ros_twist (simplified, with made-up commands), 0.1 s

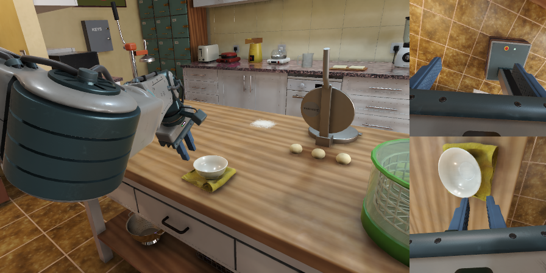R 479 -517 115, 39 -5 -92, -91 13 -39, 26. L 450 378 336, 0 0 -100, 0 -100 0, 110. Camera -95 -826 427, 84 38 -38, 38 -92 -6

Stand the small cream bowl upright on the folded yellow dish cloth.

right_twist: {linear: {x: 0.000, y: 0.035, z: 0.043}, angular: {x: 0.00, y: 0.00, z: 0.00}}
right_gripper: {position: 0.026}
left_twist: {linear: {x: 0.002, y: 0.003, z: -0.002}, angular: {x: 0.00, y: 0.00, z: 0.00}}
left_gripper: {position: 0.110}
